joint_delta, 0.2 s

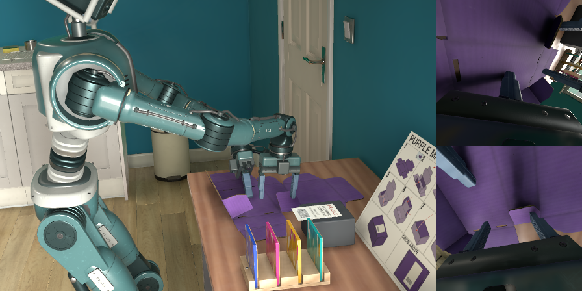R joints 68 7 -83 51 74 -83 -47, 536 -54 806, -10 0 -100, 99 3 -10, 85. L joints 50 32 -77 79 96 -48 29, 471 39 775, 1 -67 -75, 0 -75 67, 0. Torso joints 415. Base. Camera 152 -1653 1520, 13 94 -32, 99 -15 -5

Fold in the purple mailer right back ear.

R521480513424517479442521 L493487489475490501495501 T499 B500500500
